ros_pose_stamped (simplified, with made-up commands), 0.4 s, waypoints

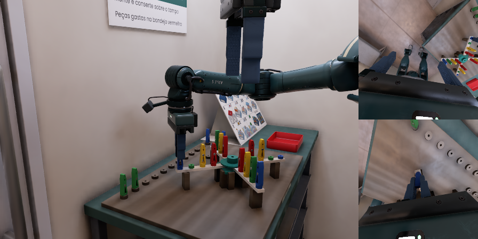R 503 -303 116, 0 0 -100, 24 -97 0, 11. L 414 35 362, 0 0 -100, 0 -100 0, 110. Base. Camera 492 433 387, 2 -97 -23, -100 -1 -1
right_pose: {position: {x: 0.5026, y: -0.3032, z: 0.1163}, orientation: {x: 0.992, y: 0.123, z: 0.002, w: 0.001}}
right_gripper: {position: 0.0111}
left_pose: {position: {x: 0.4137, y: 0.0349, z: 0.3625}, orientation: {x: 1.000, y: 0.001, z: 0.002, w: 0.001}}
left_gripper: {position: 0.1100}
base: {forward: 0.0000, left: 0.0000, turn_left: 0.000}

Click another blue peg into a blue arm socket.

right_pose: {position: {x: 0.5027, y: -0.3032, z: 0.1164}, orientation: {x: 0.992, y: 0.127, z: 0.002, w: 0.001}}
right_gripper: {position: 0.0281}
left_pose: {position: {x: 0.4156, y: 0.0340, z: 0.3619}, orientation: {x: 1.000, y: 0.001, z: 0.001, w: 0.000}}
